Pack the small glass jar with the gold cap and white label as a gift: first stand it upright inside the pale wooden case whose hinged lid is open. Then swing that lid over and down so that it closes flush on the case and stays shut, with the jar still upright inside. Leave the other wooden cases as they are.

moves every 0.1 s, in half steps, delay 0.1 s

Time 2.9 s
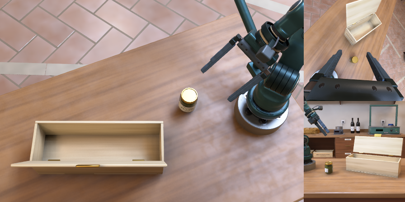C564 R543688349443579477431470566080

hold
R496500501500504500500
R489500504498512502500
R475504508499528504500
R460508515499544506500
R449512519498560511500
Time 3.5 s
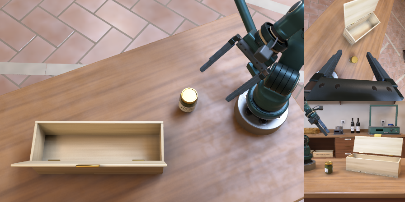C564 R541688350441578481437470572080

R445516524498572513500
R449520523497580515500
R455526524497582517500
R463532523497584519500
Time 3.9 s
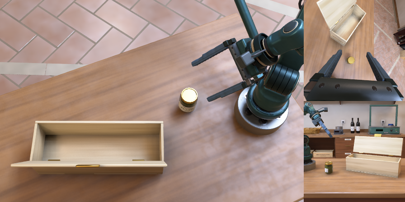C564 R533691353434575505470468590080

R473538521495584519500
R483544519495584519500
R489550520493582519500
R497556519491582520500
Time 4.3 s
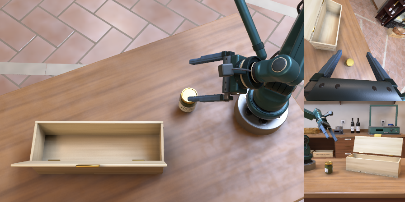C564 R528697357436569534516468593080

R503562518489582520500
R509568515488582522500
R513572514488582522500
R516576511486580525500
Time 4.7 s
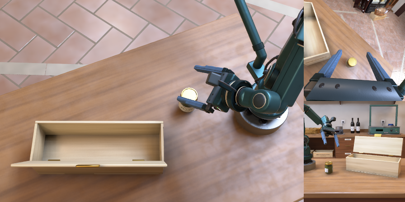C564 R529707359449564557558476578080

R520580511486580525500
R521578506486576525500
R521576504488570522500
R517564503489558520500
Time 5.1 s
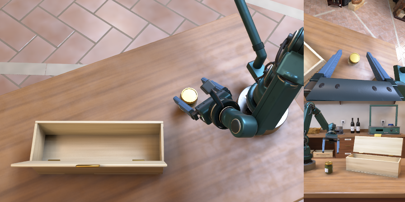C564 R531719361468563571587490548080

R514548502491542516500
R508530501494526509500
hold
hold
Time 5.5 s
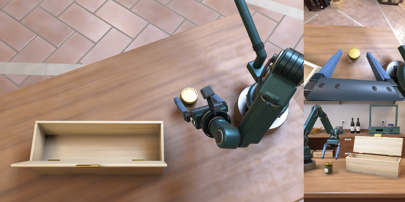C564 R534726361480564574596500527080

hold
hold
R499518506
R495536517
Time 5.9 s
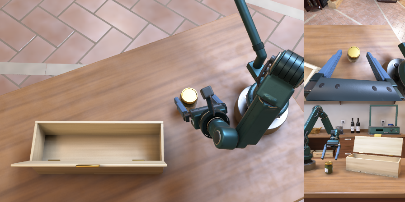C564 R533727361480564574597500526080

R493562528
R490576534
R491570532
R496554525
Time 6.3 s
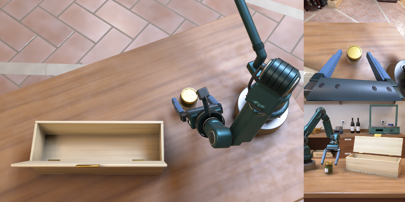C564 R532737366480564574597500526080

R498532514
hold
hold
R500502500500500500460
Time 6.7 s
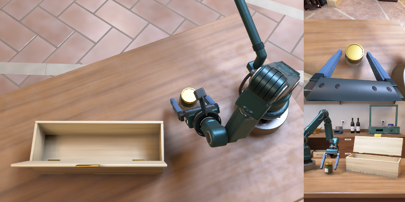C564 R532741368480564574597500526080

hold
hold
hold
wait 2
R500488500
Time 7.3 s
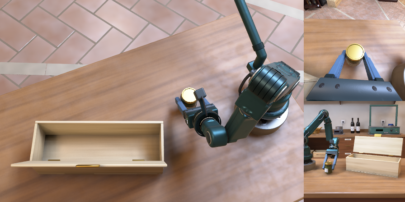C564 R532741368481564574597500526051

R498470498
R487442494500492500500
R469418485500484500500
R442404472500468500500
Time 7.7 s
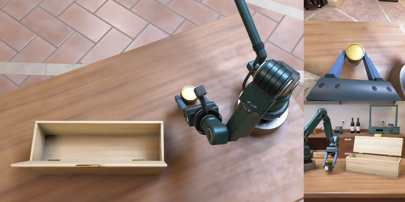C564 R530734367478565573596500529051

R420402459500456502500
R402408450502446502500
R391416444502440502500
R384426439502436502500
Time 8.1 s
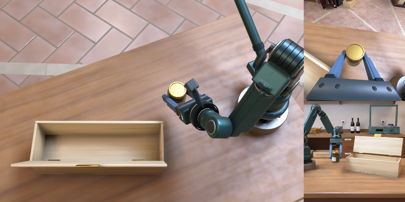C564 R517720360461565565586500552051

R379436438500432502500
R378452432500432502500
R380468428500430502500
R383484421500430502500
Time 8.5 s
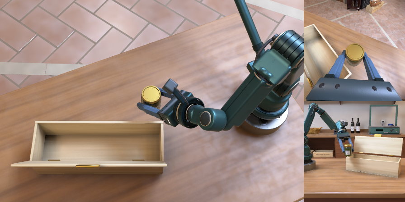C564 R498712350440565547562500578051

R384494417500430502500
R389502414500432500500
R396506415500432500500
R407508421500436500500
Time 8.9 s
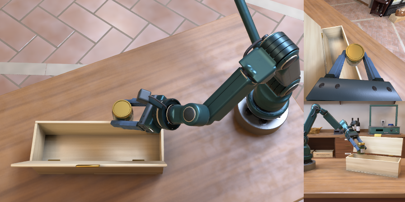C564 R480711337427565523530500595051

R420508429498442500500
R442506445498454500500
R461506460498466500500
R478504478
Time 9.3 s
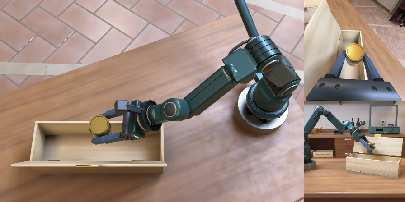C564 R469712328423564503504500600051

R490504488500490500500
hold
R500500498
hold
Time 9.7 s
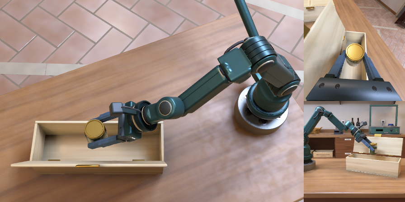C564 R468712327423564499499500600051

hold
R500510500
R500524500
R500550502
R500576500
R502596500
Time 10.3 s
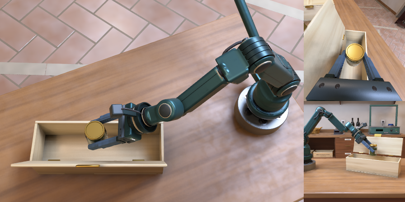C564 R468717327423564500499500600051

R502608500
R502600500
R502584500
R502560498
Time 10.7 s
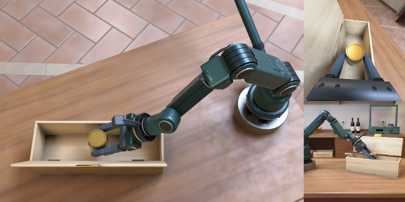C564 R468732327423564500499500600051

R502542500498500500510
R500524500
hold
hold
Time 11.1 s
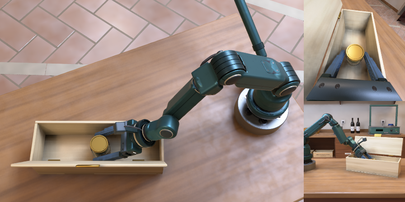C564 R468739327423564499499500600061

hold
hold
R504482499
R510460498
R518424499
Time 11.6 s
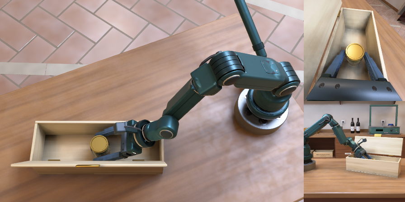C564 R468738327423564499499500600061

R526394499500498500500
R526370499499490504500
R526358496497480507500
R526354483498468511500
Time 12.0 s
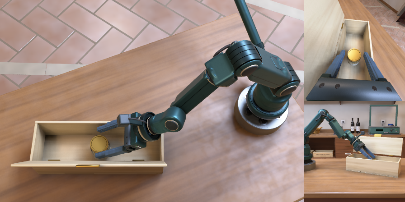C564 R472722327423563497497501600061

R525354469498460513495
R529358448500452512500
R530368430504446511493
R527390410508444509500
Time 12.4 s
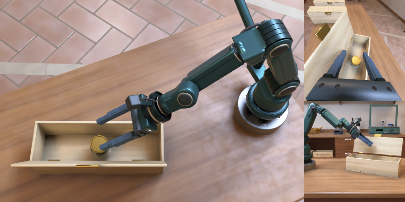C564 R476700321421558480476501597050

R519416401514450508500
R511448413513462504500
R505472434513476504500
R501486461
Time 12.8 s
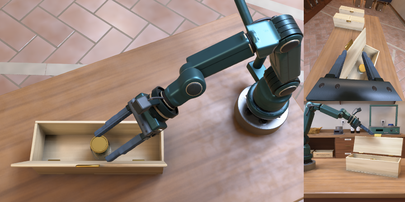C564 R479687307427558464452494587050

R500494480504494501500
hold
hold
hold
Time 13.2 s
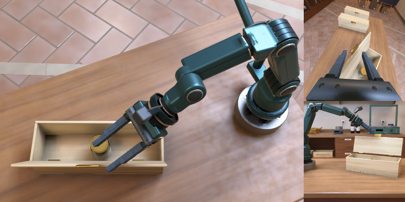C564 R479686304428558462449491585050

hold
R486510492
R473522486500500500486
R462532478
R458534483498500498479
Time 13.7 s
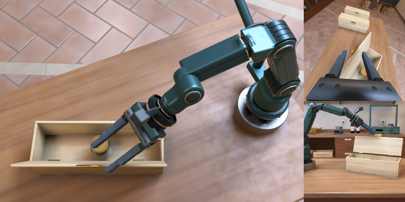C564 R476688303428558462449491585037

R470520505495502493500
R485506539489504486500
R499496573483506474500
R505498597476506468500
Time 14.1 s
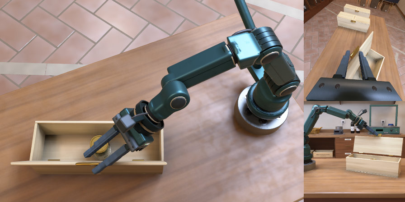C564 R472691304430560461449496586029

R507508606471506464500
R505520609467504465500
R500536604464506468500
R495550596462508470507
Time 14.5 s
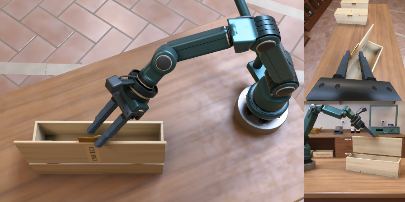C564 R473692321441566453453519586029

R493562587460510470500
R495570574461512472504
R497580563461512472500
R497588553461512472500
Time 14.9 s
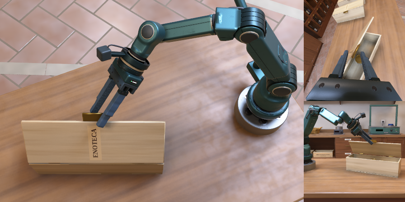C564 R472702334449563442462544581040

R497594541463510472500
R497594529465510474500
R497580517472508479500
R497562509477506486500
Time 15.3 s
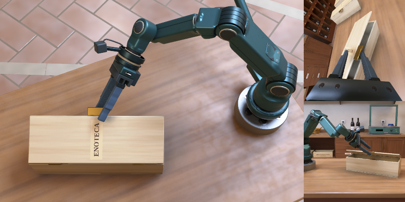C564 R472716340454557432474565572040

R499540504486504490500
R500524502
R500514500495502497500
R500510500
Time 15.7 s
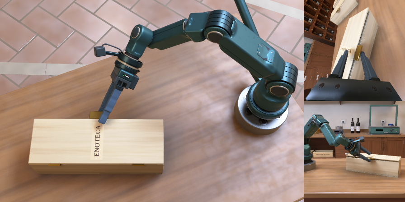C564 R472723341456554428479572567040

R500508500498502498500
R500506500
R500504500498500498500
R500504498498500498500
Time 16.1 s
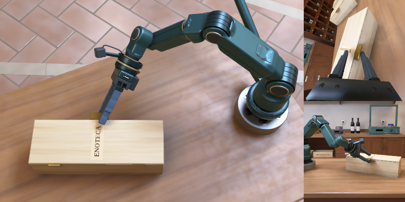C564 R472724341456553428480573566040

R500506500
hold
R500504500
hold
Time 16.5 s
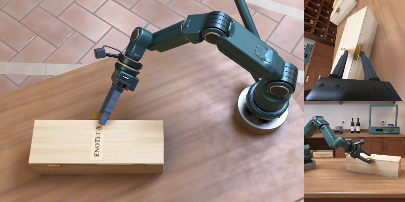C564 R472725341456553427481573565040

hold
hold
R505494507500500498520
R509486519500500498540
R517468542
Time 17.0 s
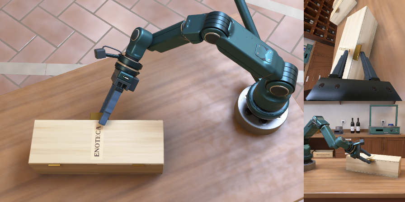C564 R472725341456553427481573565064

R519454560
R515446573
R507444572
R498454559500500500500
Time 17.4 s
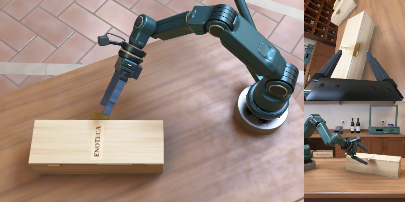C564 R474719349456553427481574565080

R493466542
R494480523
hold
hold
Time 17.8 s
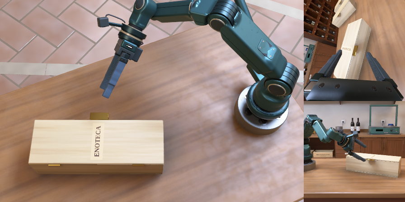C564 R474712357456553427481574565080

hold
hold
hold
hold
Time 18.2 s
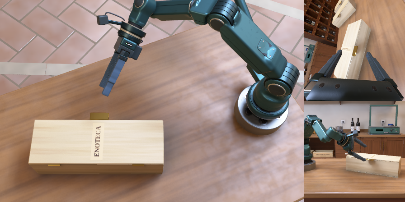C564 R474712357456553427481574565080

hold
hold
hold
hold
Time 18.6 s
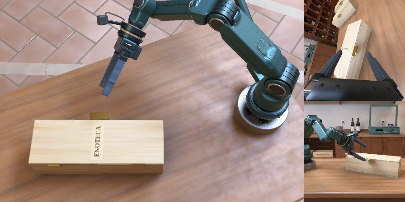C564 R474712357456553427481574565080

done
